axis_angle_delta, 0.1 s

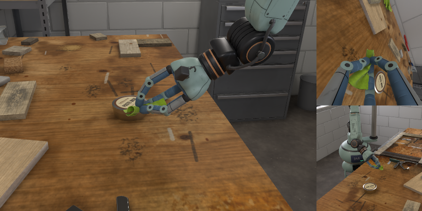R 539 57 104, 66 50 -56, 75 -52 41, 1, tips 0 -7 147, 7 4 148, -7 7 148. Camera 148 537 401, 54 -73 -43, -80 -60 1

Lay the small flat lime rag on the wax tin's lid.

position: 3.9 -3.1 0.4; rotation: 0.12 -0.34 -0.93 2.1; gripper: 0.9; thumb: 0.0 1.5 -0.8; index: -2.0 -1.2 -1.4; middle: 2.0 -1.5 -1.4
